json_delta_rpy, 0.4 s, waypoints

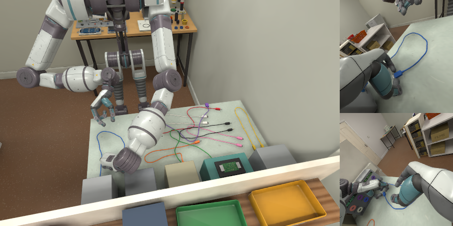R 505 -123 129, 82 32 -47, 26 -95 -19, 15, tips 21 33 153, 23 83 155, 9 54 92. L 711 -114 -1, -2 1 -100, 55 83 0, 14, tips 24 -34 133, 26 -82 135, 9 -55 92. Base. Camera 1180 28 943, -63 17 -76, 21 98 4

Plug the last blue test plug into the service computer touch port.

{"right": {"position": {"x": 0.0, "y": 0.1, "z": -0.4}, "thumb": {"thumb_x": 0.1, "thumb_y": 0.4, "thumb_z": 0.3}, "index": {"index_x": -0.2, "index_y": 0.4, "index_z": 0.0}, "middle": {"middle_x": 0.0, "middle_y": 0.0, "middle_z": 0.1}}, "left": {"position": {"x": 0.1, "y": 0.1, "z": -2.9}, "rotation": {"roll": 0.1, "pitch": 0.0, "yaw": 0.1}, "grip": 0.06, "thumb": {"thumb_x": 0.0, "thumb_y": -5.0, "thumb_z": -0.1}, "index": {"index_x": 0.0, "index_y": 4.0, "index_z": 0.9}, "middle": {"middle_x": 0.0, "middle_y": 0.7, "middle_z": -0.8}}, "base": {"forward": -0.1, "left": 0.0, "turn_left": 0.0}}
